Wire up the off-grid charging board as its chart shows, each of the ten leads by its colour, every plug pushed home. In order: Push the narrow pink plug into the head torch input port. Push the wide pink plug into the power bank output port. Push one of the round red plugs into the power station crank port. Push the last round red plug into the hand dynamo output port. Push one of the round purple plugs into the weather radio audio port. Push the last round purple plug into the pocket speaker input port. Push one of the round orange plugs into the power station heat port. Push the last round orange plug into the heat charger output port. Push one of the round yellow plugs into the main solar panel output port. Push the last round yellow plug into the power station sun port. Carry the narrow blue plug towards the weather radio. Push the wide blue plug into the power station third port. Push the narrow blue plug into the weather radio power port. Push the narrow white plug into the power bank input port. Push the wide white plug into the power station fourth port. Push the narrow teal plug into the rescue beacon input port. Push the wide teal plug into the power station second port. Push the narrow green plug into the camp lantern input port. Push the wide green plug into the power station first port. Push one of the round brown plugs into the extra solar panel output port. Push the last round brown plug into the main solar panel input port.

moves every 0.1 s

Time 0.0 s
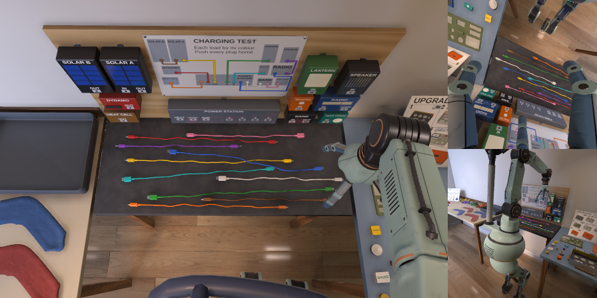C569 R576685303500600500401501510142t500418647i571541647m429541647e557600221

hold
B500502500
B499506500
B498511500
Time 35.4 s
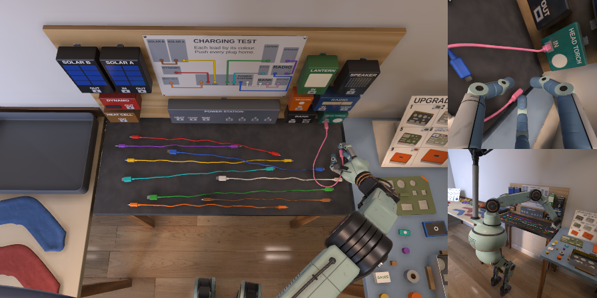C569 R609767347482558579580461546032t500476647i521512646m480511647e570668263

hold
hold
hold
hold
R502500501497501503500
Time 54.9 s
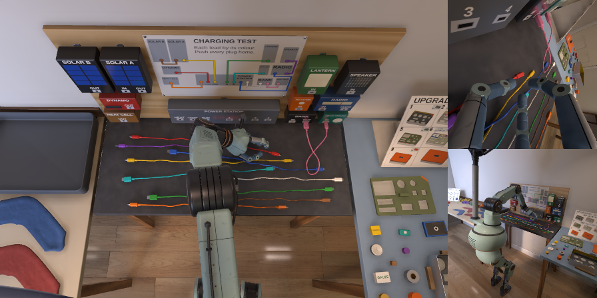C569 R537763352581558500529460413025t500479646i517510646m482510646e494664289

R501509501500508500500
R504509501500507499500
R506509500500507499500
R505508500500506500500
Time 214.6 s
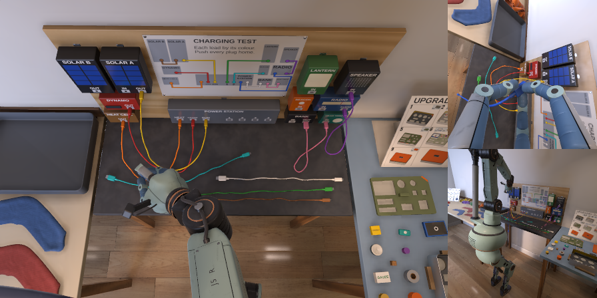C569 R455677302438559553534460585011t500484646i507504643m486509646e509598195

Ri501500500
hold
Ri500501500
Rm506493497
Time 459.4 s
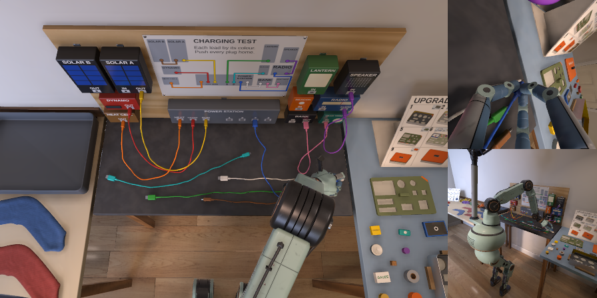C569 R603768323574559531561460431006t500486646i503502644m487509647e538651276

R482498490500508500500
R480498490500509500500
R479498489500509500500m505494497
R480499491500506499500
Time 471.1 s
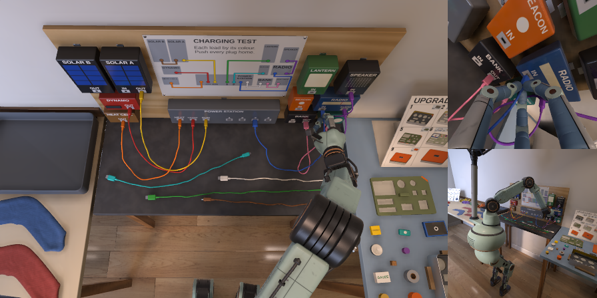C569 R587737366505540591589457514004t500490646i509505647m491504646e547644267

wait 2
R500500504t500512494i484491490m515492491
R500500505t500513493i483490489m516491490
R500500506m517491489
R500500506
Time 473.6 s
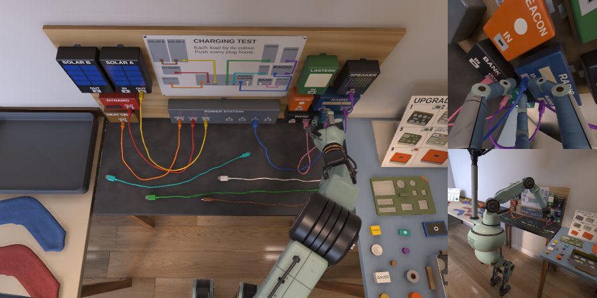C569 R587737368505540591589456515026t500478647i518510647m482511647e546645268

Rt500501500m499500500
R500499497i499500500m501499500
R500498493
R499498485500502500500
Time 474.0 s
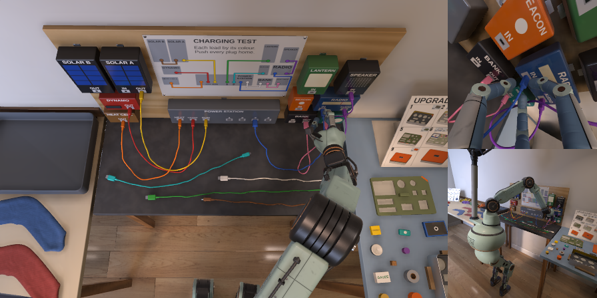C569 R587736366505540591589456514026t500479647i518511647m482511646e546644267

R498499476499504500500i501500500
R498500467498508501500i501500500
R498500461498512501500t500499500m499501500
R499501456497515502500
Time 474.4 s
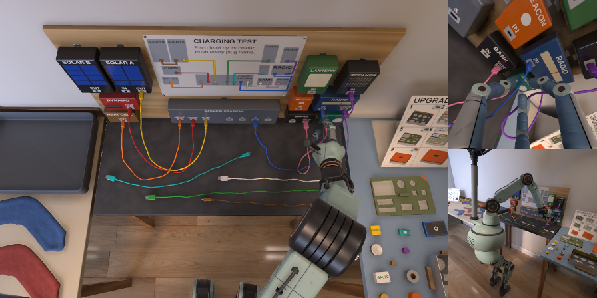C569 R586736353515542590590457505026t500479647i519511647m482510646e544636263

R501503454496517502500t500498500i501501500
R505506456496518502500t500499500
R508509460497519502500m499500500
R512512464497519502500
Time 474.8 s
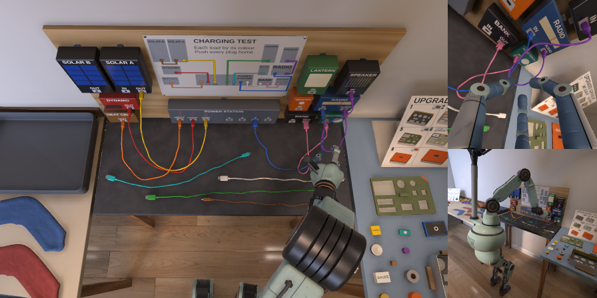C569 R589738333536547581590460483029t500478647i519511647m481511646e540629259

R515515468496519502500
R516517473496520502500
R515518479496519502500
R514519487496519502500
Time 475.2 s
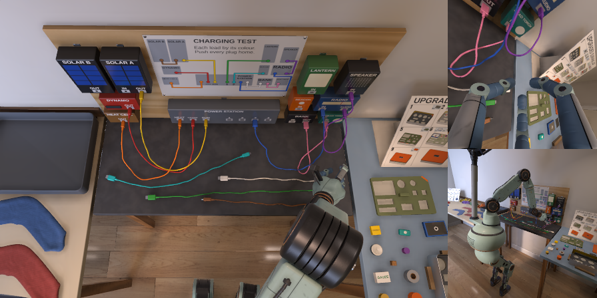C569 R596745321555552565583461461029t500478647i520511647m480511646e539630260

R512520496497520501500
R508522506497520501500
R506522514497519502500
R505522517497518502500
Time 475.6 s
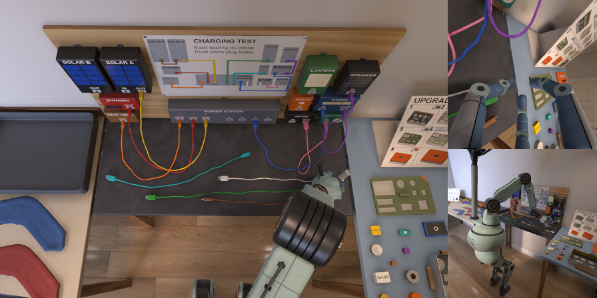C569 R600753321568555548572461442029t500478647i520511647m480511646e537638268

R504521518497516502500
R504520515498512502500
R506519511499509501500
R508517508
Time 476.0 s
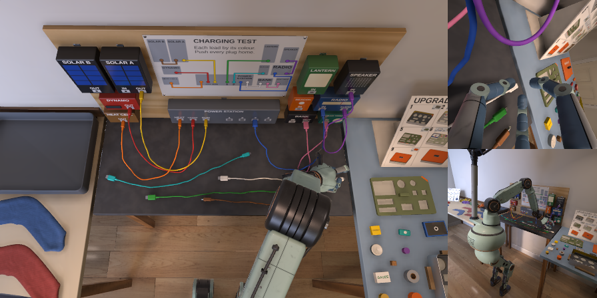C569 R603763327576559529558460429029t500478647i520511647m480511646e535648276

R508514505
R505510502500500500500
R502505501
R501502500
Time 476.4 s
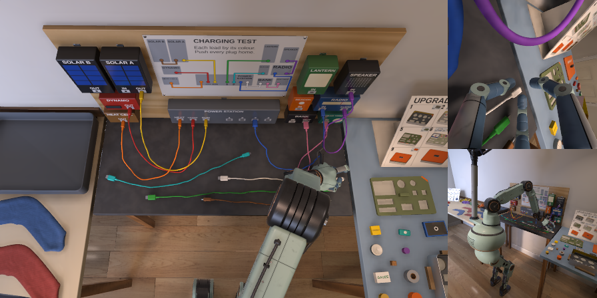C569 R606768328576559528557460428029t500478647i520511647m480511646e537653277

hold
hold
hold
hold
R503505495
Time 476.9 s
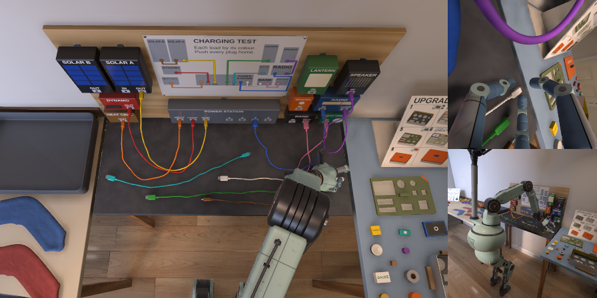C569 R606768328576559528557460428029t500478647i520511647m480511646e537653277

R505510491
R505510492
R503509496
R502509498
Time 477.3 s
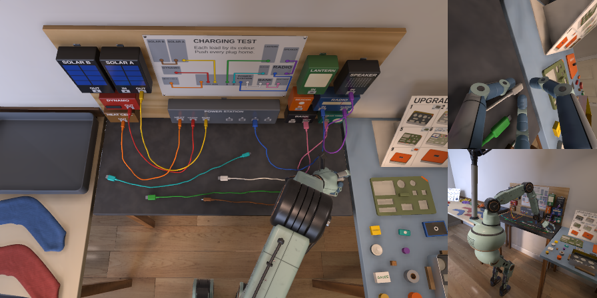C569 R608772325576559528557460428029t500478647i520511647m480511646e539656278

R502508500500499500500t500506500i495497500m505497500
R501505500t500512500i490494500m510494500
R500504500i490494500m510494500
R500503500t500503499i496497498m503498499
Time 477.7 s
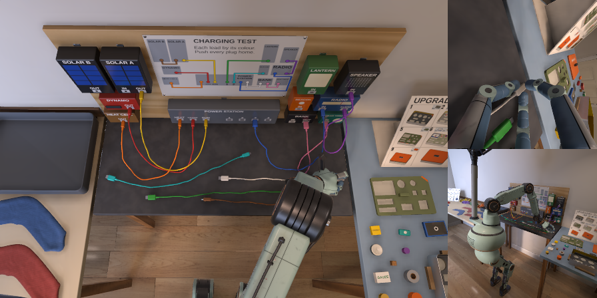C569 R608774325576559529558460429012t500487647i511506647m487510648e540658278

R500503500t500503497i495497496m506494495
Ri496498496m506493494
Rt500506498i494497497m508491495
hold
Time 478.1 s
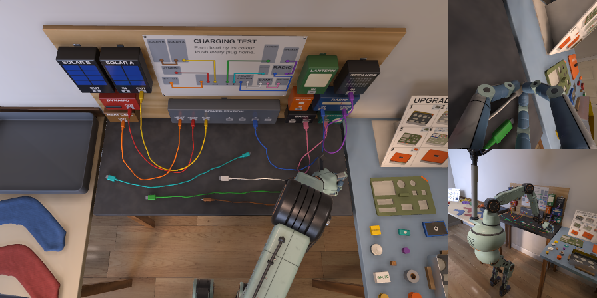C569 R608774326576559529558460429007t500487646i506504643m488510646e540658278

hold
R500502499
hold
hold
R499494499499501500500
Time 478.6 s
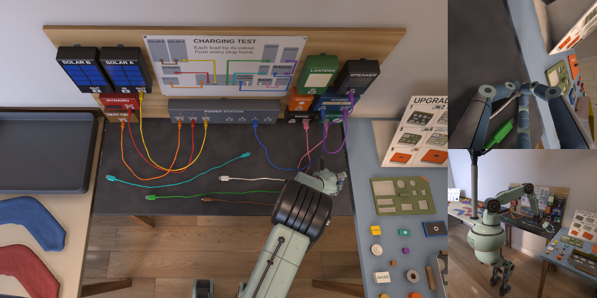C569 R608774326576558529558460429006t500488646i504503642m488510646e540658278

R497486498499502500500
R492487495500504500500t500505498i502501501m505491496
R486493492500507500500t500503499i504502503m502493498
R483497492500509500500
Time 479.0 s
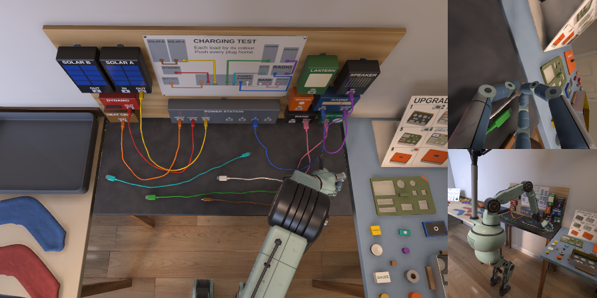C569 R605770323577559524554460426007t500486647i506503643m488509646e537654278

R482498492500510500500t500504498
R482498491500510500500
R483498491499509500500
R482499491499509500500
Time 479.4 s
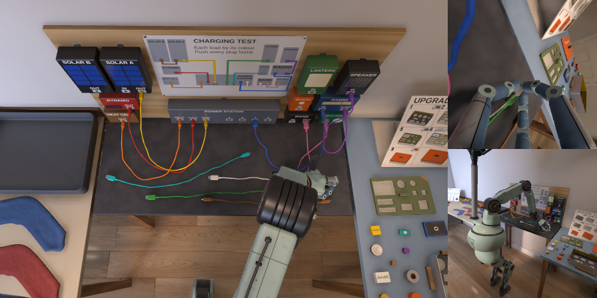C569 R597769319580559513543460419010t500486647i508504645m487509647e531652279

R484500491500509500500
R490502493500507500500
R497504495500505500500
R502506498499503500500
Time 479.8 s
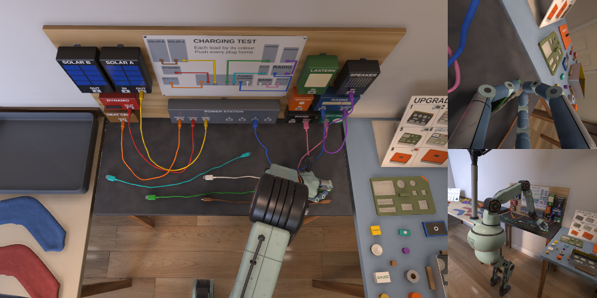C569 R592769316581559505534460415010t500486647i508504645m487509647e528653281

R506506500
R505504500
Rt500503499m502495499
Rt500501500m501498500
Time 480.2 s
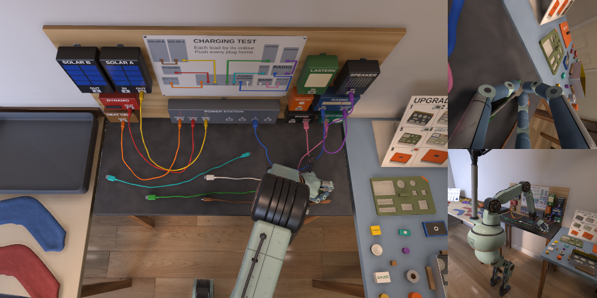C569 R594771316581559503533459415010t500486647i508504645m487509647e529655281

Rt500499500i501501500m499501500
Rt500497500i503502500m498502499
Rt500497499i504502500m497502499
hold
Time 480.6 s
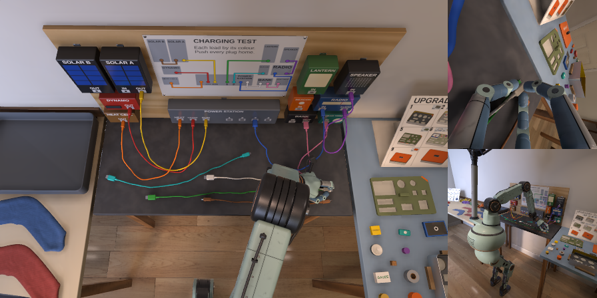C569 R594771316581559503533459415015t500483647i510506645m485511647e529655281

Rt500498500i503502501m500499500
Rt500499500i503502501
Ri503502501
Ri503502501m500499500
Ri502501501
hold
R499499500
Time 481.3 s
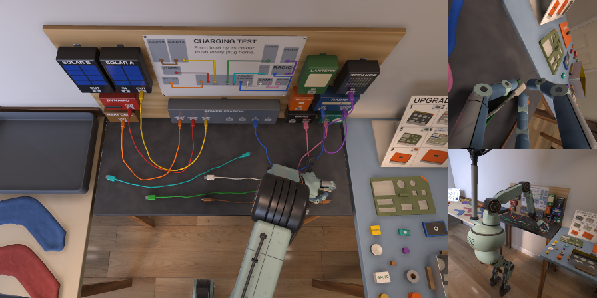C569 R594771316581559503533459415020t500482647i515509646m484509647e529655281

R496499500
R492500500
R490500501
R491500501
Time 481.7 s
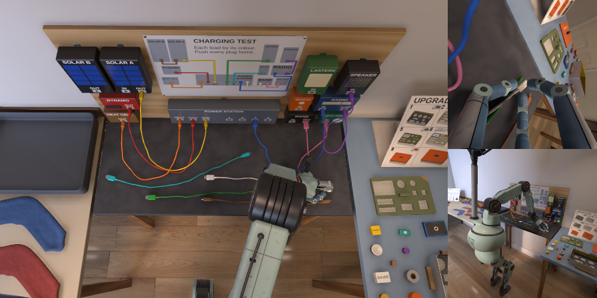C569 R591771316581559504533459415020t500482647i515509647m484509647e527654282

R495502500
R498505500
R499505501
R500504501
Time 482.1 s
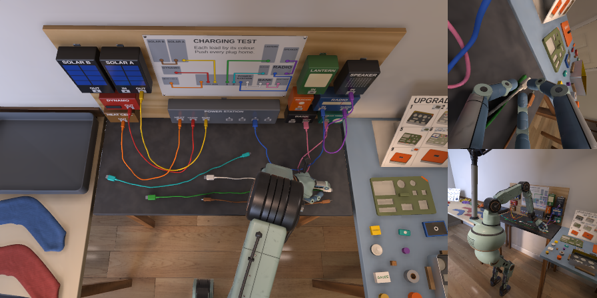C569 R590772316581559503533459415020t500482647i515509647m484509647e526655282

hold
hold
hold
R501500501501505500500
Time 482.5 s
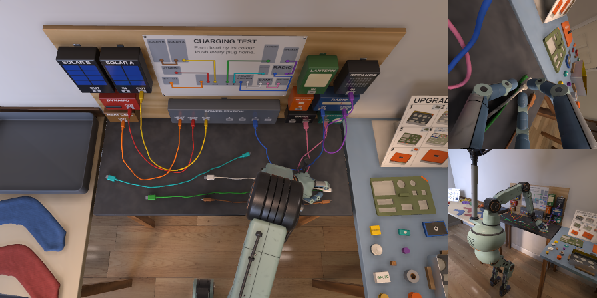C569 R590773316581559503532460414020t500482647i515509647m484509647e526656283

R501501502501509500500t500505500i496498500m504497500
R500502501500506500500
R500502500t500505500i496497500m504497500
Rt500505500i496497500m505497500
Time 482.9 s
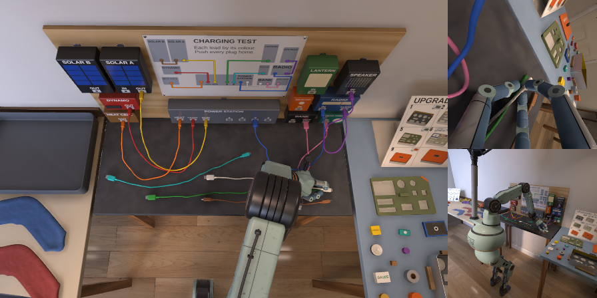C569 R590774316581559497526460412012t500487647i512507647m488507647e526658283

R500501500t500505500i499500500m505497500
R500502500t500505500m501500500
Rt500501500i498499499m502499499
Rt500502498i492495496m506496496
Rt500505497i488493494m510493495
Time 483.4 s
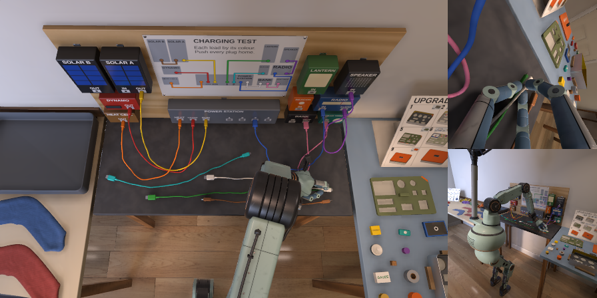C569 R590774316581558497526460412007t500491646i513507647m491506647e526658284

hold
Rt500507497i488493494m510494495
R500499500t500508496i487493493m511494493
R500495500i486493493m512493493
R501493500
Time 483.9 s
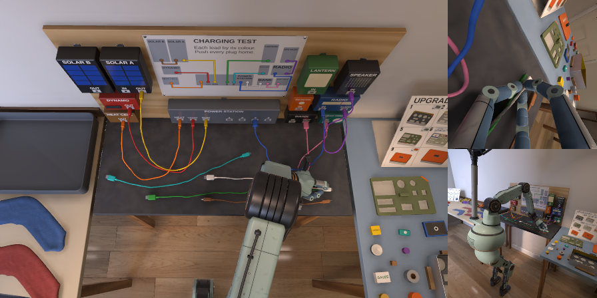C569 R590773316581558497526460412004t500491646i511505647m491505647e526657283

R501491500t500507496i489495494m510495494
R500490501t500505497i492496496m508495495
R500491500
R500494500
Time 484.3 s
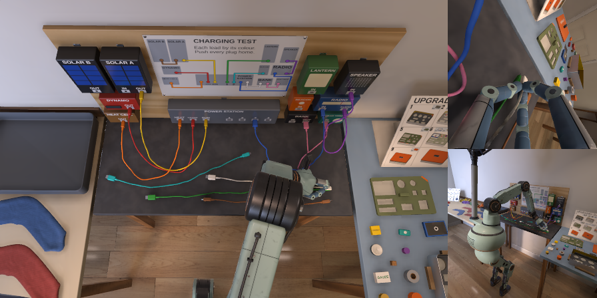C569 R590769316581559497526460412002t500491646i507504645m492505647e526654282

hold
hold
hold
R500498499501497499500
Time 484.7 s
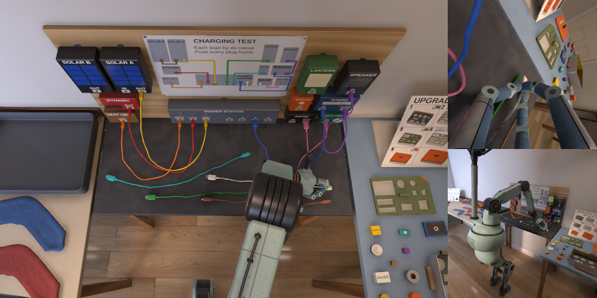C569 R590768316581558498526460412002t500491646i507503645m492505647e525653282

R500495499501493499500
R500493499501490498500
R500493499502489498500
R500493499502489498500
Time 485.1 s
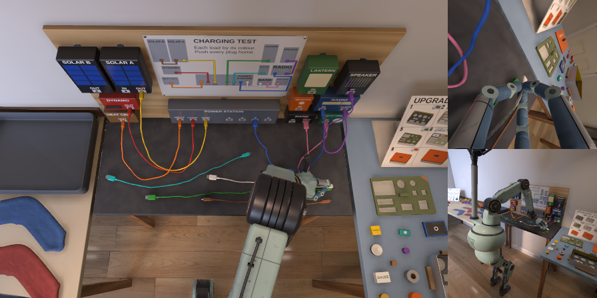C569 R590765316582556511538461416002t500491646i507503645m492505647e526650280

R500493499502490498500
R499493499502489498500
R497493499502489498500
R495493499503487497500
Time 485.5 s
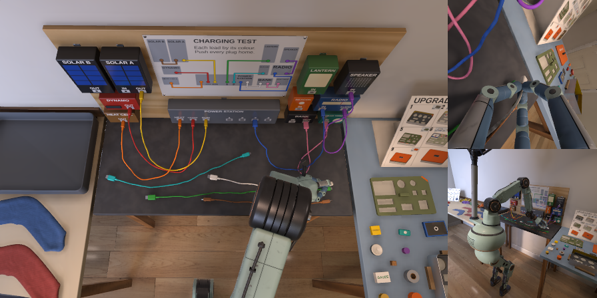C569 R589762316581553526550462422002t500491646i507503645m492505647e527646277

R493491499503485497500
R490491499503484497500
R488492501504483497500
R486494506504482496500t500506497i494497497m509495495
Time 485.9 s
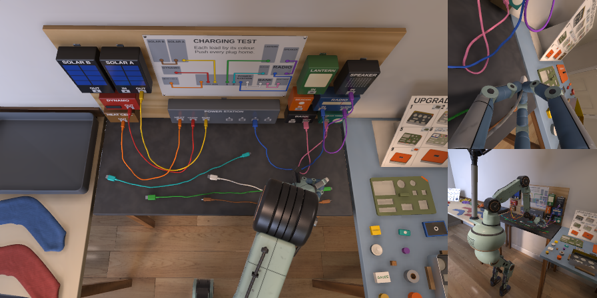C569 R585758317575548546565463433002t500491646i507503645m492505647e529643275

R486496509504482496500t500507496i493497496m510494494
R488497513504483496500t500508496i492496495m511494493
R489498516504483496500i491496495
R488499518504482496500t500508496
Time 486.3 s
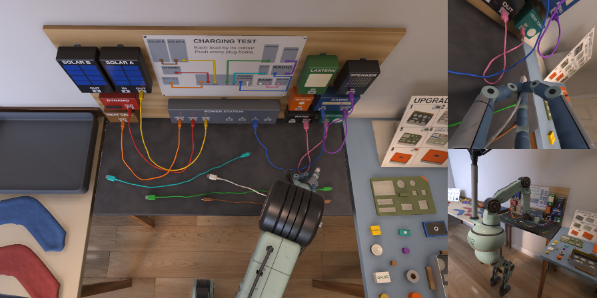C569 R578757324561540569579462452002t500491646i507503645m492505646e532645275

R488499518504482496500
R489500520504482496500
R489501523505481496500
R489502526505481496500
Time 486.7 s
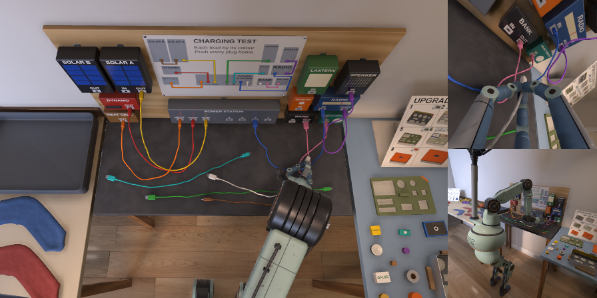C569 R572757334542532585587460472002t500491646i507504645m492505646e537649275

R489503529505482496500
R490504533504482496500
R490505534504483497500
R492505532504485497500
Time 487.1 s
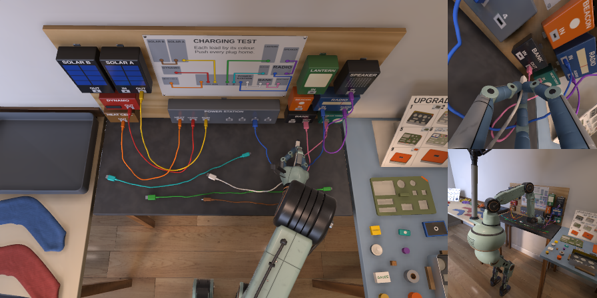C569 R566758348521525595590456492002t500491646i507504645m492505646e541656277

R494505528503488497500
R497505525502491498500
R500504522502494499500
R501503520502495499500
